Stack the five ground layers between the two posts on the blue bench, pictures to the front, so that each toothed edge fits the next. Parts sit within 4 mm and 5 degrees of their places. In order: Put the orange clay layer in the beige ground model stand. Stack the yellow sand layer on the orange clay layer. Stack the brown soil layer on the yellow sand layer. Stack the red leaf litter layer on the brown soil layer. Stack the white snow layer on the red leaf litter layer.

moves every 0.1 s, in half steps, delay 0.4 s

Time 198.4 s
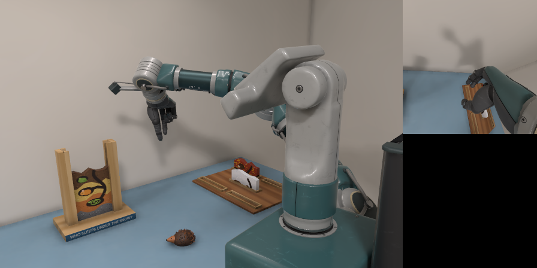C516 R470572518510599504507495600038t515520624i524574625m507573625r490540566l479539559e544536466

R609538572502540499500
R608536570500540500500
R611536569500540500500e518546525
R610536569500540500500
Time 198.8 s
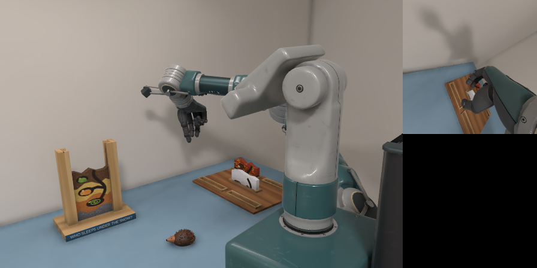C516 R493579533511599501535495594038t515520624i524574625m507573625r490540566l479539559e553540471

R609540568500540500500
R595542561502536499500
R578546548502530499500
R550550528501518497500e485548515
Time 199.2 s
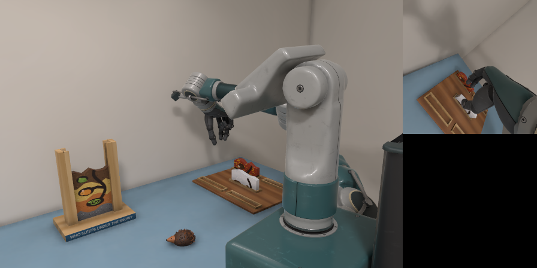C516 R515587549511599497560496580038t515520624i524574625m507573625r490540566l479539559e559547475

R523548512
R507534501502502499500
R501516497
hold
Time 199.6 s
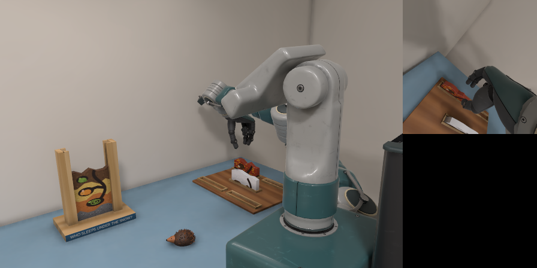C516 R535596562509599494579496562038t515520624i524574625m507573625r490540566l479539559e557556478

hold
R500498496
hold
hold
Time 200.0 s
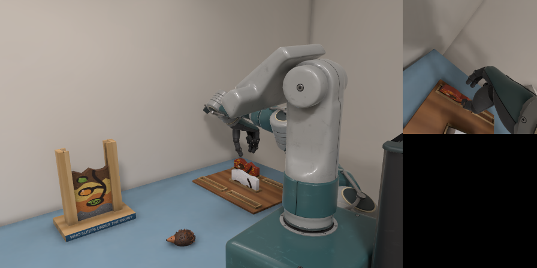C516 R538604564510599494581496559038t515520624i524574625m507573625r490540566l479539559e558561480

R498518495t500503500i500497500m500497500
R497538493500498500500t500505500i500495500m500495500
R498552495m500495500
R500548496t500504500i500495500m500495500
R500536496t500504500i500495500m500495500
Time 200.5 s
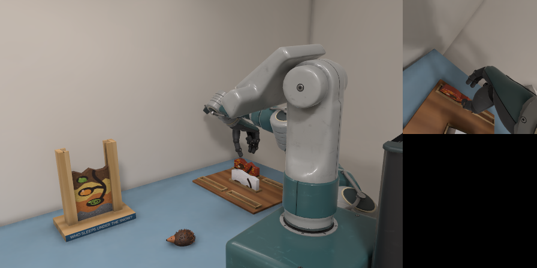C516 R538604564510599494581495559038t515520624i524574625m507573625r490540566l479539559e558561480

R500524496t500504500i500495500m500495500
R500512496t500504500i500495500m500495500
R500506496t500504500i500495500m500495500
Rt500504500i500495500m500495500
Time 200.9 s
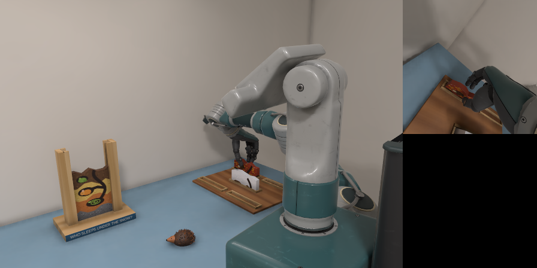C516 R538614564510599494580495559026t515526624i524567625m507567625r490540566l479539559e560564481

Rt500504500i500495500m500495500
Rt500504500i500495500m500495500
Rt500499500i500494500m500500499
Rt500504499i499498499m500498499
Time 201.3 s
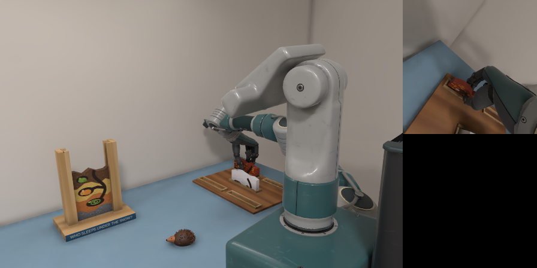C516 R537617564510599494580496559015t515531624i524561625m507560625r490540566l479539559e560565481

Rt501510497i499497498m499496498r500500497l500500498
hold
Rm500495498r500500497l501500497
R501494497i499496499m500495498r500500497l501501497
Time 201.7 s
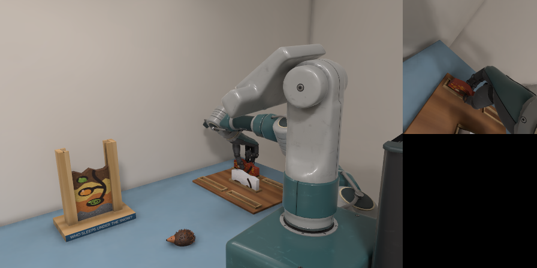C516 R537617564510599494580496559012t515531625i525557626m507558625r490540566l479539559e560566481

R501470497500494500500r500500497
R498440495500488500500r500500497l500500498
R481408482500478500500r500500497l500500498
R459394468500468500500
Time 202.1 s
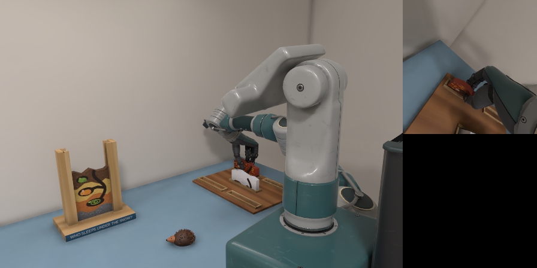C516 R537617564510599494580496559010t515533624i524558625m506557625r490540563l479539557e560566481

R430402450500462500500
R408424436500462500500r500501499l500501499
R394440429498462501500
R393444427498462501500
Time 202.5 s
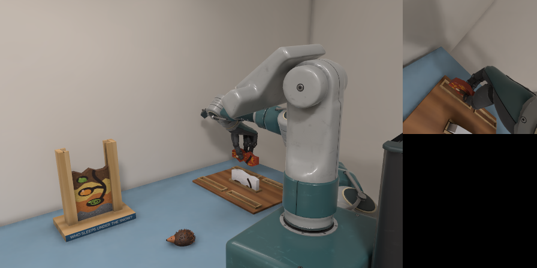C516 R535604562510599495573496568010t515533624i524558626m506557625r490540559l479540554e563561480

R393444427500462500500r499501499l500501499
R392444425500462500500e468466482
R392444425498462501500
R395442426499462503500t500508498r500502499
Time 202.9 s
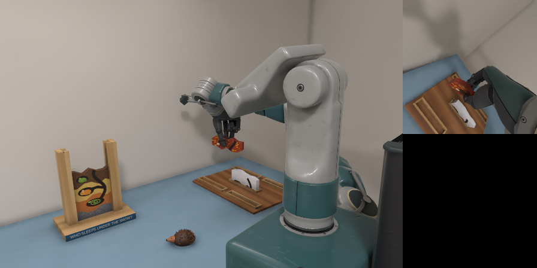C516 R517588549511599498552496585010t515532624i524558626m506557625r491541558l479541553e564552477

R395444426501462502500
R395444426501462502500
R393444427500462500500
R393446427500462500500
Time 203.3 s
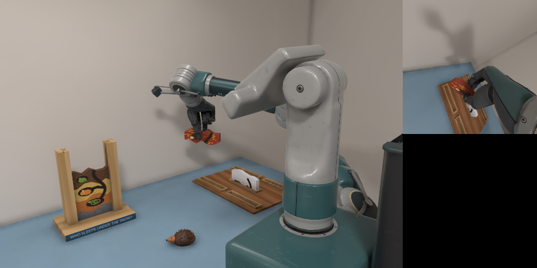C516 R495577535512599501527496596010t515532624i524558626m506557625r490541557l478541552e558544474

R392454425498462501500
R390460424498462501500
R389466422500462500500
R386472421501462502500
